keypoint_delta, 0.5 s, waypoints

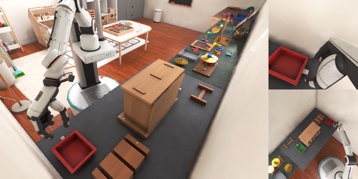R -302 553 345, 28 94 -19, -61 2 -80, 30, tips 21 31 177, 21 102 178, 9 61 106, -14 57 94, -30 55 85. Base. Camera 632, 4 66 75, 100 -6 0

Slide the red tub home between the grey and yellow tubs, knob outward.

R499503497495501493500500501t500500500i499500500m500500500r500501499l500500499 B500500500
